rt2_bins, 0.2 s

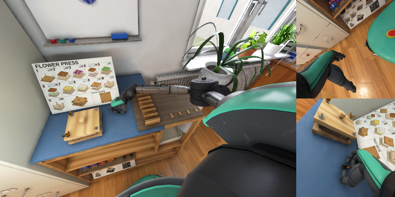R 542 -127 800, 0 -1 -100, 63 78 -1, 14, tips 17 26 106, 17 67 108, 7 43 74, -10 40 66, -21 39 60. L 50 375 457, -34 19 -92, -94 -2 34, 96, tips 15 12 123, 21 -106 124, 4 -106 125, -13 -107 122, -28 -104 102. Base. Head -33 43. Camera 97 -45 1367, 57 -40 -72, -54 -84 3

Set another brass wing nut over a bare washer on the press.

0 128 128 124 128 128 128 217 128 128 128 128 128 128 128 128 128 128 128 128 128 128 128 128 128 128 128 128 128 0 128 128 128 128 128 128 128 128 128 128 128 128 128 128 128 128 128 128 128 128
